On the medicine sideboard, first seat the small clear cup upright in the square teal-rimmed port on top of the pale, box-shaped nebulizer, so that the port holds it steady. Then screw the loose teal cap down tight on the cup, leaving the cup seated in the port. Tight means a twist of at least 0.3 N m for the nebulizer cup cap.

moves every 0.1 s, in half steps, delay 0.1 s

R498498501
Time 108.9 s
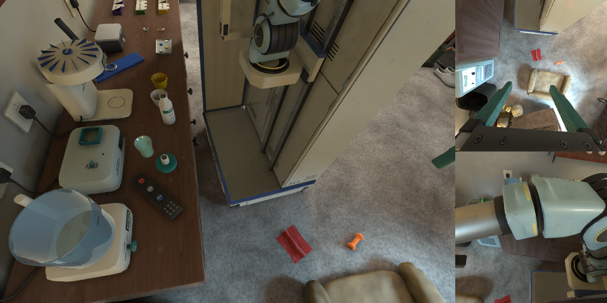C557 R602578298500600500596500528080e559508377

R487502506500504500500
R468506511498508501500
R446512519498512501500
R425518525498518501500
R410520529497522503500
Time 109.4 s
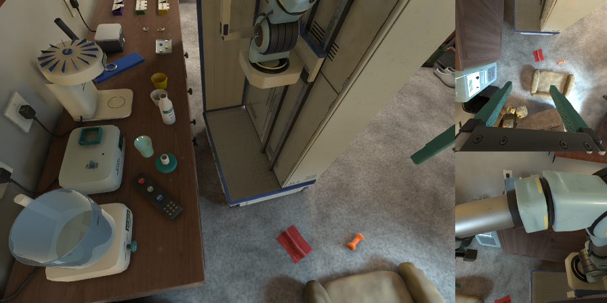C557 R591581302499600499598501518080e555505384

R404522532498522504500
R403524533498522504500
R400524533497524503500
R401522534497524503500
R401524534498524504500
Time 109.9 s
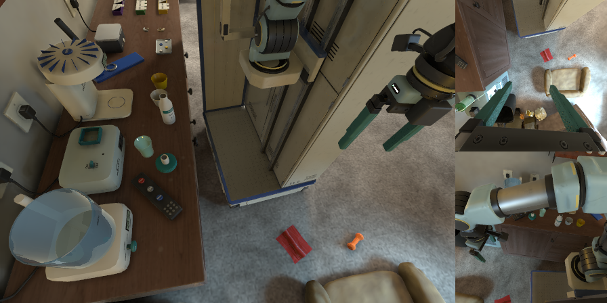C557 R566588310497600497600503498080e548500394

R401524534498524504500
R403522533497524503500
R400522533497524503500
R402524531495524504500
R403526533495524504500
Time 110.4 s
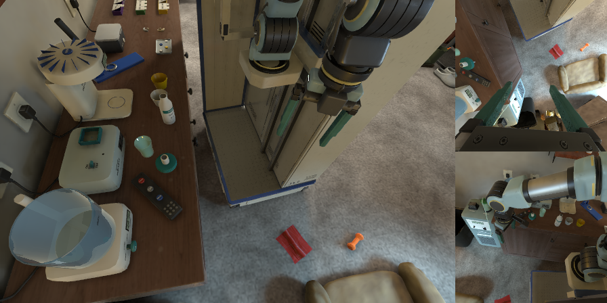C557 R539595319493600495597505475080e542497404

R403524533497522503500
R402524531497522503500
R402524531494524502500
R403522533494524502500
R403522533497524503500
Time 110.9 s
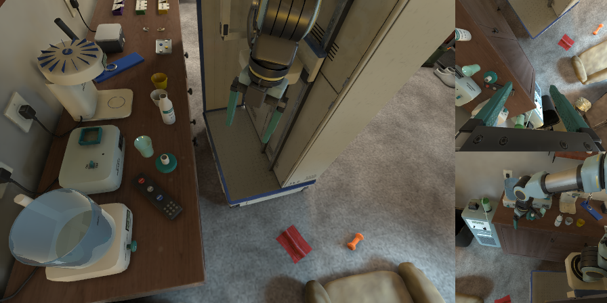C557 R512602327490599492589505454080e538497409

R403524533497524503500
R403524533494524502500
R403524533494522502500
R403524533494522502500
R400524533494524502500
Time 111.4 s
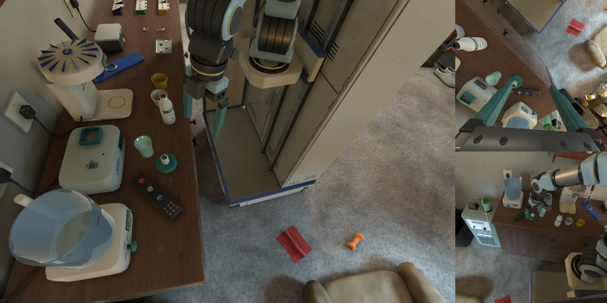C557 R485609336487599490576504435080e534497406

R402524531494524502500
R408524529496522501500
R413522530496520501500
R428518526497518503500
R448512519497514503500
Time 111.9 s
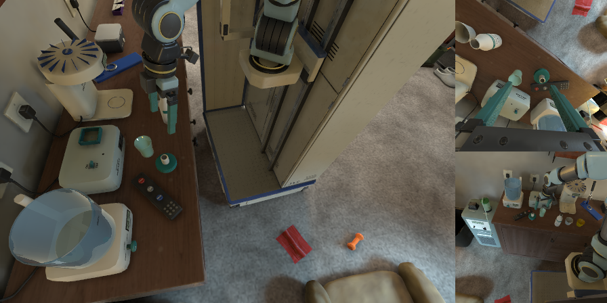C557 R459616344484598489561501421080e526500398

R468506511
R487502506498502501500
hold
hold
hold
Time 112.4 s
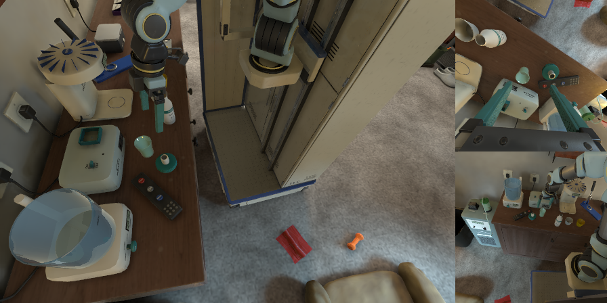C557 R453617346483598488557500418080e522501396

R500498500
hold
R500496500
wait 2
R500502500
R491516502
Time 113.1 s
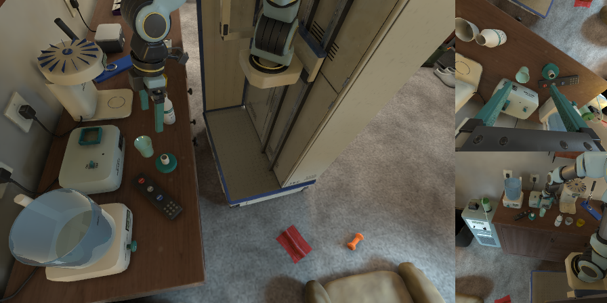C557 R453617346483598488557500418080e523501396

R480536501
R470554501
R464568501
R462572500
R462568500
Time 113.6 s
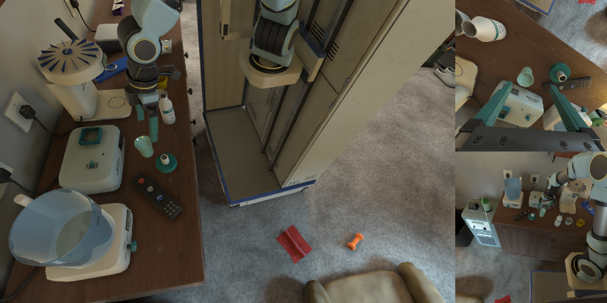C557 R446630346483598488557500418080e515505388

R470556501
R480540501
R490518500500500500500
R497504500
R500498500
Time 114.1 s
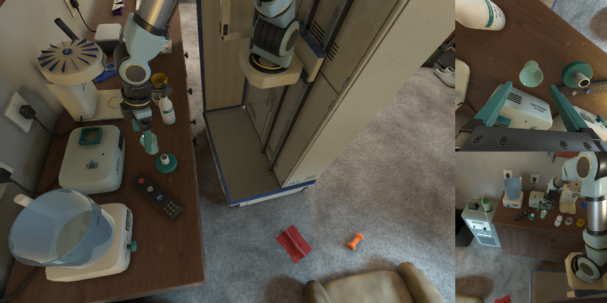C557 R440642346483598488557500418080e504512382

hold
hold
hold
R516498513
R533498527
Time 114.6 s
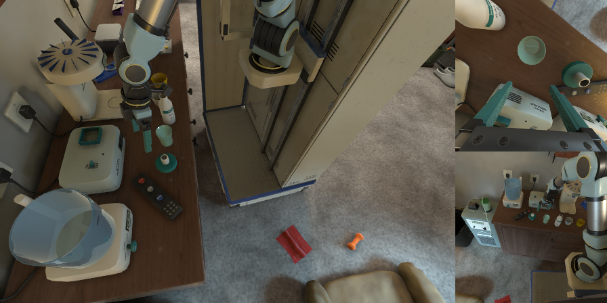C557 R440642346483598488557500418080e504512382

R547496539
R555496542
R550498539
R537498529
R518498516
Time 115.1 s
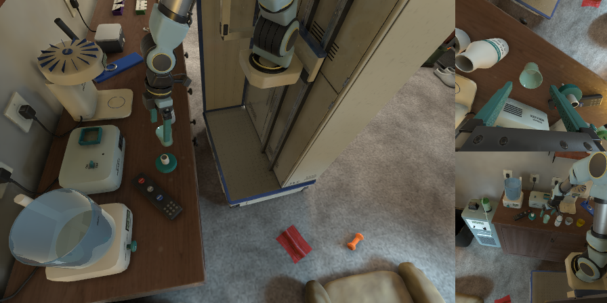C557 R454641357483598488557500418080e511506390

R505498506
hold
hold
R499514498499500498492
R495528497
R492538496500500500492
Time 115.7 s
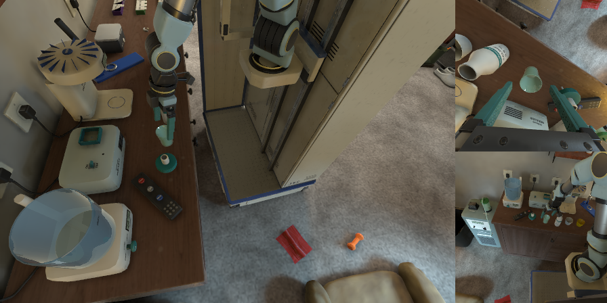C557 R454642357483598488557500418077e510506390

R493540495
R495536497
R496528498
R499516498
hold
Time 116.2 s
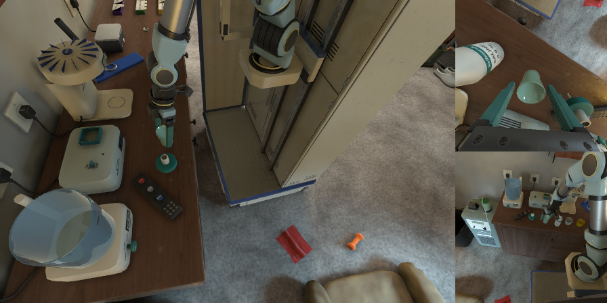C557 R452652356483598488557500418069e501512385

hold
R500498500500500500492
hold
R500500500500500500492
R501500502500500500492
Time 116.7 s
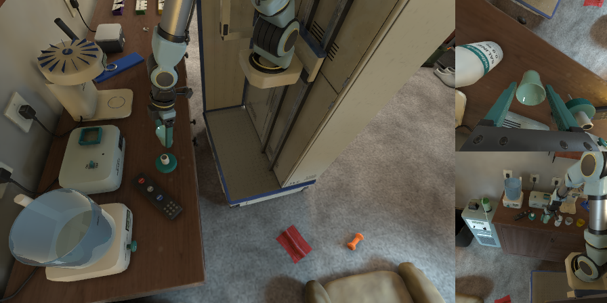C557 R452653356483598488557500418061e501512385

R501498502500500500492
R500498500500500500492
hold
hold
R501498502500500500492
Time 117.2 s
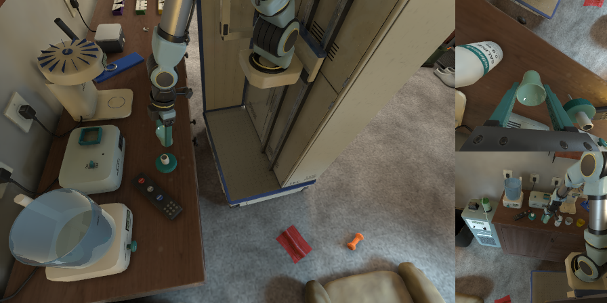C557 R452653356483598488557500418051e501512385

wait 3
R494478499500498500500
R487456497500496500500
R473438496500494500500
R458426490500490500500
R446420488498488501500
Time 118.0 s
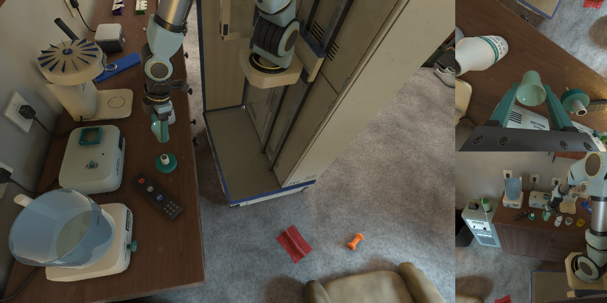C557 R449645355484598488559500419051e505509388

R435424486498486501500e504494515
R421438482500486500500
R410456478500488500500
R403472479498488501500
R401486477498488501500
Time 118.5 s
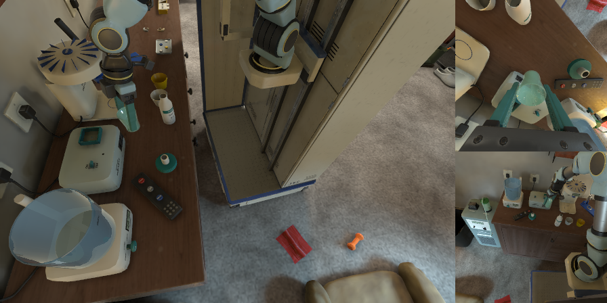C557 R430627351485598486569500427051e503509390

R405496479498490501500
R415500482498492501500
R433500485498492501500
R453500490
R476500496498498501500
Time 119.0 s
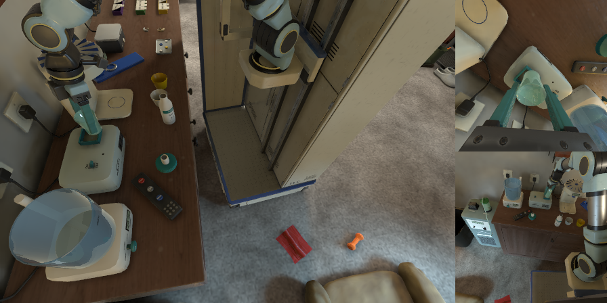C557 R406626345487598484575499434051e487520386

R493498498
R500498500
hold
R501500502501500502500
R502510499
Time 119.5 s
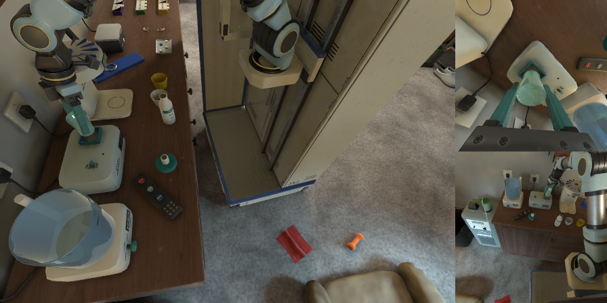C557 R402626344486598483576499435051e485522386

R502518496501500502500
R502522499
R501518502501500502500
R501518502
R501520502
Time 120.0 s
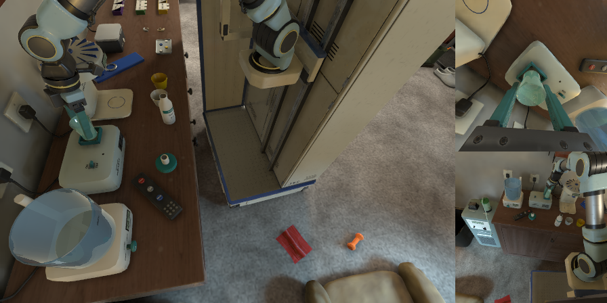C557 R402630344485598484576501435051e484523384

R501522502
R501522502
hold
R503514500
hold
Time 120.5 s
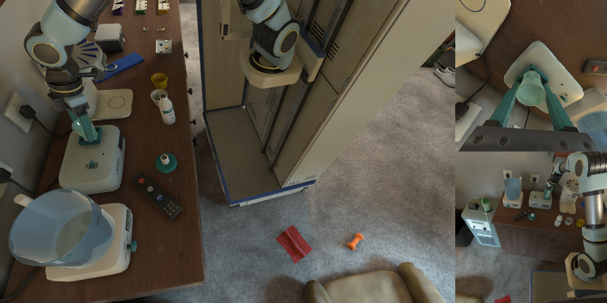C557 R402633344485597484576501435051e483524383

hold
R503508500
R503502500502500499513
hold
R503500500500500500500
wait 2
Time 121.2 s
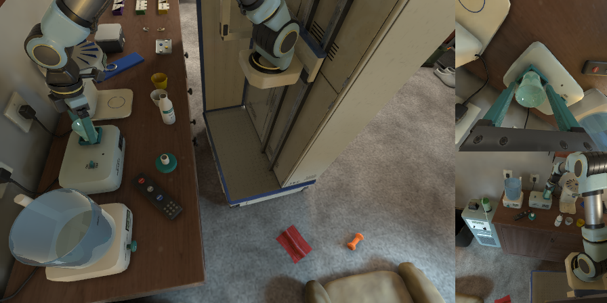C557 R403634344485598484576501435064e483525383

hold
R503480503501494502516
R508460506501486502500
R522446505505480503500
R538446502510476502500
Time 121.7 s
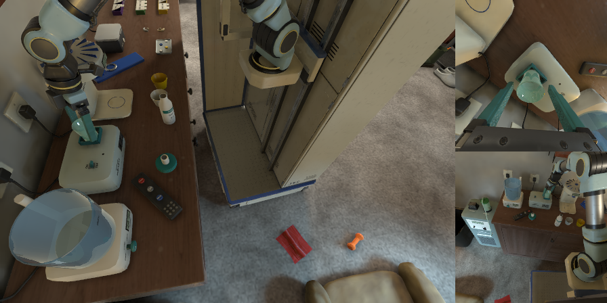C557 R403629344485598484579502439078e484522385

R559466490518476500500
R576488482523478499500
R586506476519478498500
R589516476513476494500
R592528474509476492500
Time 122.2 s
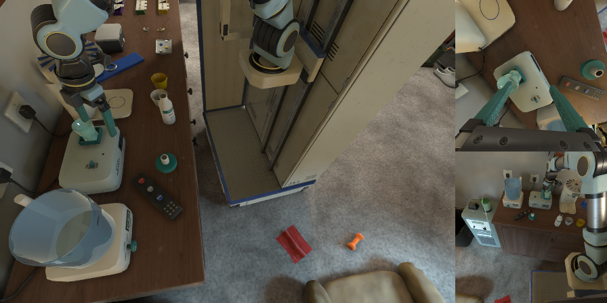C557 R420623341487599496590510459080e496515383

R592532471504476492500
R591534472502476490500
R588536472502476490500
R584534473502476490500
R575528478502480493500
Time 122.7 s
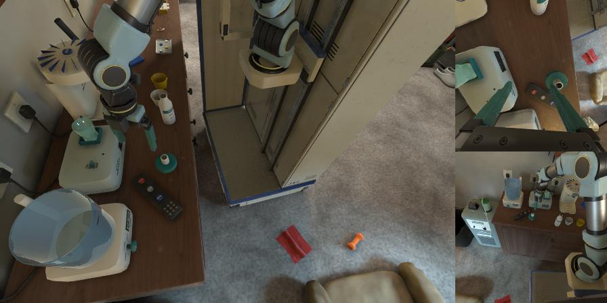C557 R445632333495600499598505481080e503514380

R559522483502484493500
R541516487501488494500
R522508495
hold
R500498500
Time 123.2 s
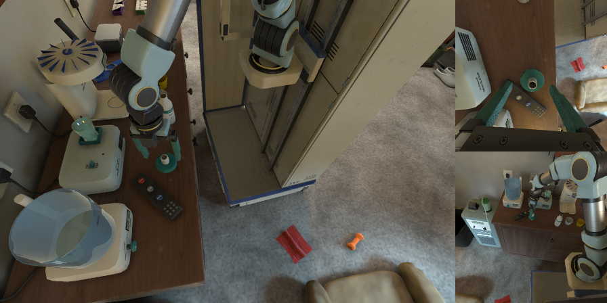C557 R459638329500600500600500495080e505514378

hold
R500502500
R501520502500498500500
R501542502500498500497
R501556502
R501558502
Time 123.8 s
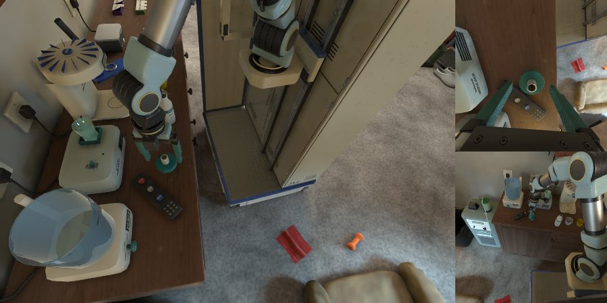C557 R459644329500600500600500496077e502517374

R501554502
R501546502
R501526502
R500506500
hold
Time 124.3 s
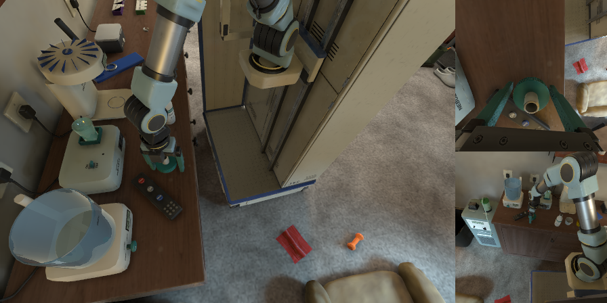C557 R460656329500600500600500496077e498522370

R500498500500500500460
R501498502500500500460
R501498502500500500460
R500498500500500500460
R498498501500500500490
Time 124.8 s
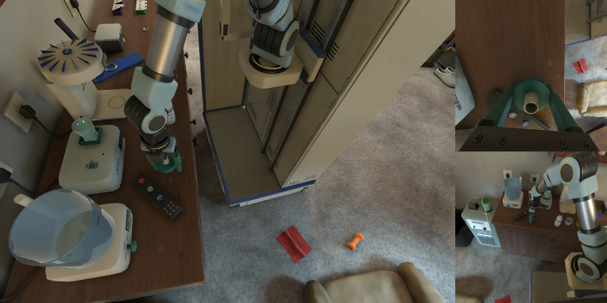C557 R460656329500600500600500496059e498522370

R498498501500500500490
R501498502500500500490
hold
hold
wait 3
R497480503501486502500
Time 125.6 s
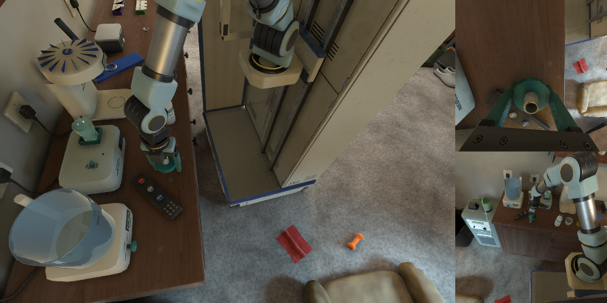C557 R460656329500600500600500496059e498522370

R495462504500472503500
R491454505500466503500
R488454507500466503500
R486452509500466503500
R488452510501464502500
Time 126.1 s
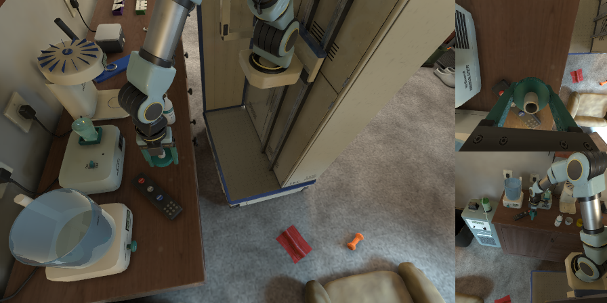C557 R458647330498600500598502519059e500517376

R488452507501464504500
R489456509501466504500
R488460510503466503500
R485460510503464503500
R483464511501464502500
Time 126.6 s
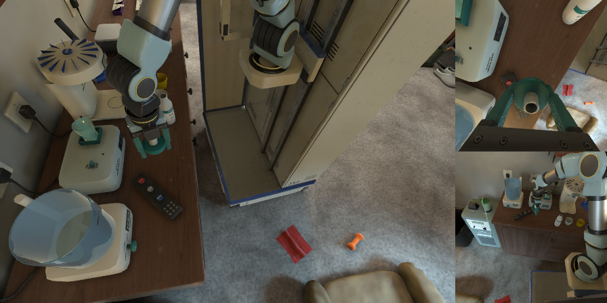C557 R454634333495600500586505551059e502512384

R482466512500466503500
R479468515501466504500
R477470516503464503500
R474474516503464503500
R471476518503466503500
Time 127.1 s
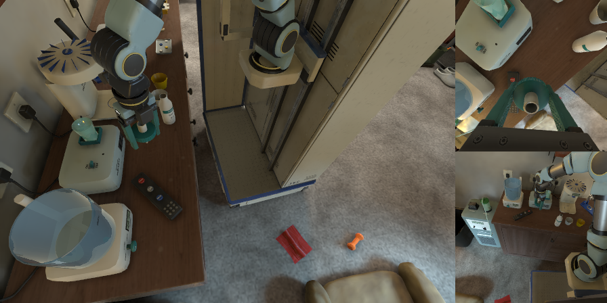C557 R449625336492600499563506577059e502509391

R470478520504466505500
R468480521504464505500
R465482524503464503500
R463484525503466503500
R460488527504466505500
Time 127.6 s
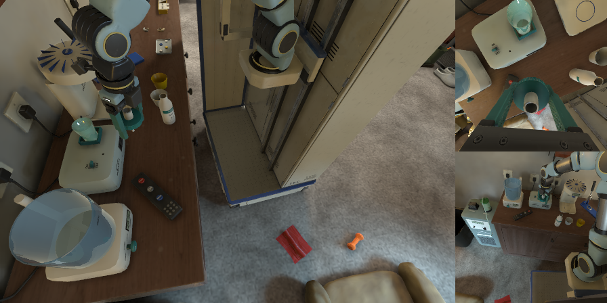C557 R440620342489599499533505594059e500508396

R460490527504466505500
R462492526504468505500
R467494522504472502500
R480496514503482500500
hold
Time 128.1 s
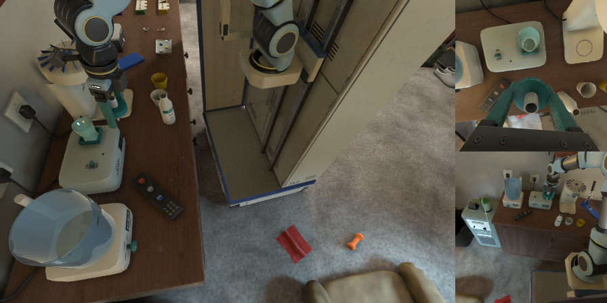C557 R429617348486599498503502600059e496509401

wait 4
R501500502
hold
hold
hold
R479498499
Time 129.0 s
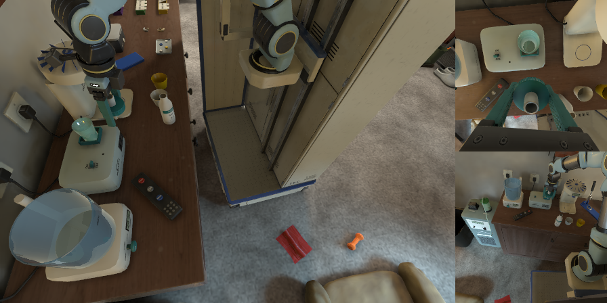C557 R428618349486599498500502600059e496509401

R455498496
R437500492498500501500
R426502491
R424508490
R430516490500500500500
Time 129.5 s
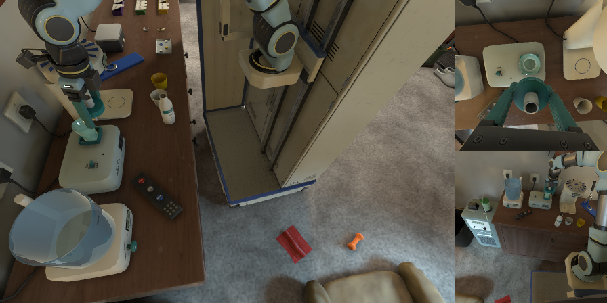C557 R411619347486599498500502600059e484517398

R451530494500500497500e457540479
R472544497501500492500
R490546498503500487500
R500538500501500486500
R503520500500500490500
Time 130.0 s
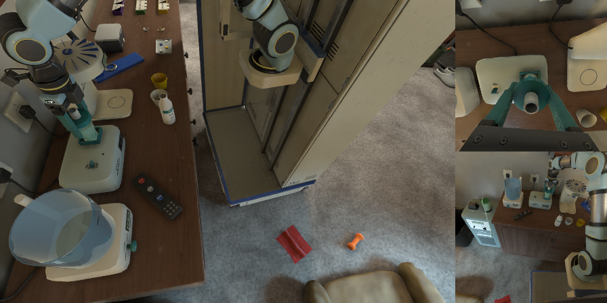C557 R404628345493600499500501600059e475526394

hold
hold
hold
R502500499503500497500
R503504500505500496500
R503506500
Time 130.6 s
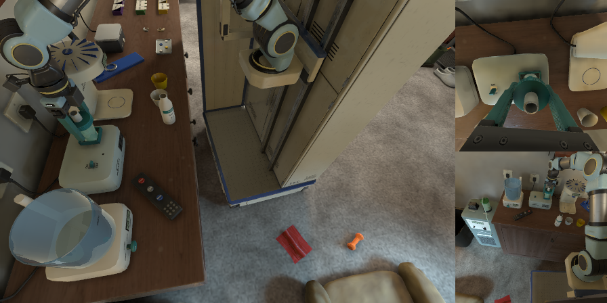C557 R404630345497600500500500600059e472529394

R501502502
R500504500499500498500
R500506500
R501508502
R501510502
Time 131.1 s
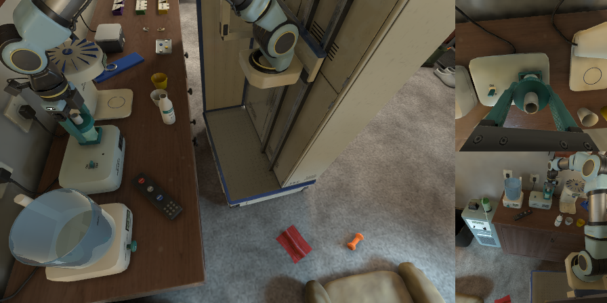C557 R404632345499600501500499600059e471531393

hold
hold
hold
R501502502501512502500
R501508502501534502500
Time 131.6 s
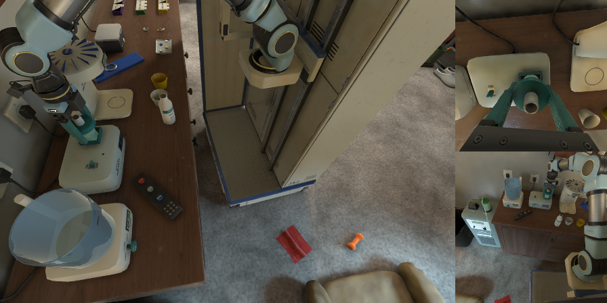C557 R404633345499600501500499600059e470531393

R501514502500558500500
R501520502500576500500
R501526502501584502500
R501532502501588502500
R503536503500590500500
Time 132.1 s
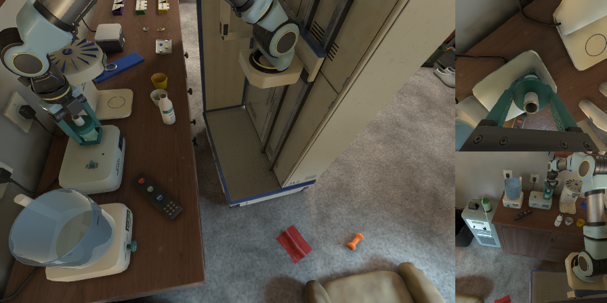C557 R404634345499600501553500585059e472531389

R503538503500590500500
R503540503500590500500
R503542503502588499500
R504542502502588499500
R504540502500590500500
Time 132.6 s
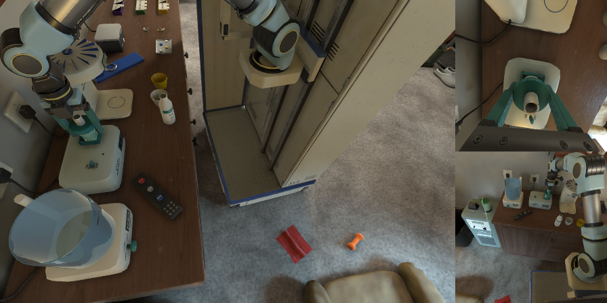C557 R404634345498600500599502517059e476531382

R504540502500590500500
R504540502502590499500
R504542502502588499500
R506542501500590500500
R506540501500590500500
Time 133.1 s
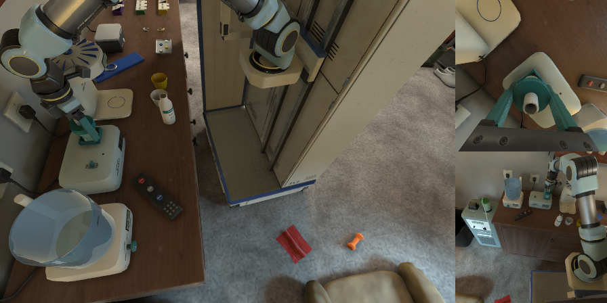C557 R403635345498600500579501438059e479532376

R506540501502590499500
R506542501502588499500
R506542501502590499500
R508542501502588499500
R508542501502590499500
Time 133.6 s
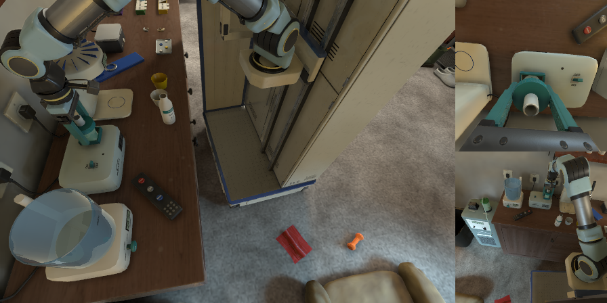C557 R403635345498600500498500400059e483535368

R508540501500590497500
R507542499500588497500
R506542498500570497500
R506542498500544500500
R506542495502532499500
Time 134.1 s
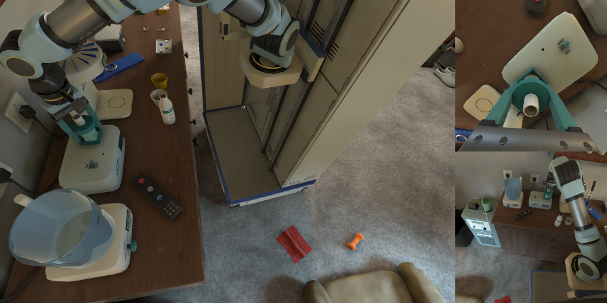C557 R403635346499600500436499423059e484537364

R508542494502528499500
R508542494502526499500
R506542492500526500500
R506542492499526498500
R506542492499524498500
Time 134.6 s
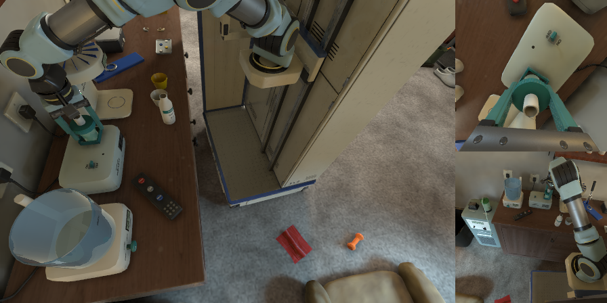C557 R403635347498600501419499441059e486539362

R506542492500522500500
R506542492500522500500
R506542492499522498500
R505544491499524498500
R505542491497530500500
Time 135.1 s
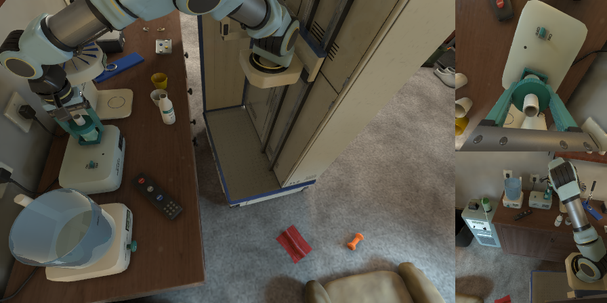C557 R403635347498600501408499460059e486540360

R507542489497534500500
R499502498500498500500
hold
hold
R498500504
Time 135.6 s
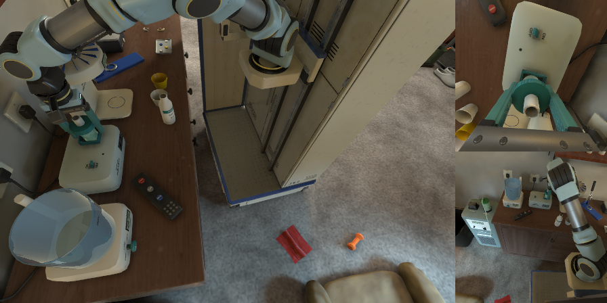C557 R403636346499600502406500466059e486540360

hold
R501498502500500500500
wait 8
R501498502500500500512
hold
hold
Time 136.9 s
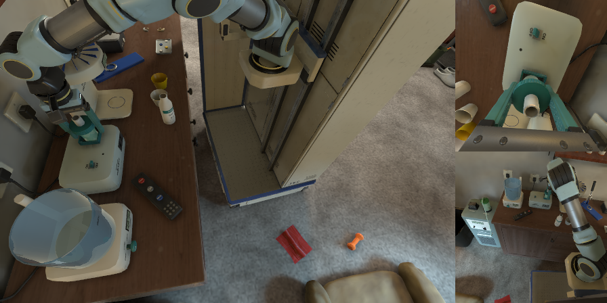C557 R403636346499600502406500466064e486540360

hold
R500496500
R500490500497500500500
R498488501
R498490501497500500500
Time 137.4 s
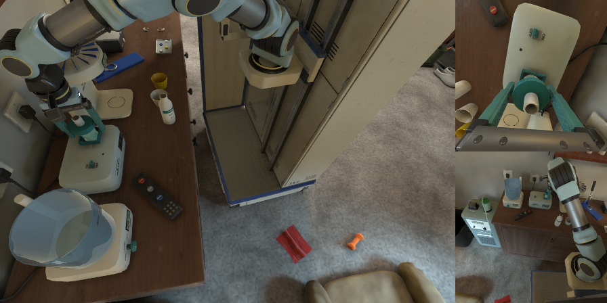C557 R403634346499600501406500466071e486540360

R502494499
hold
hold
R501498502500500500460
R501498502500500500460
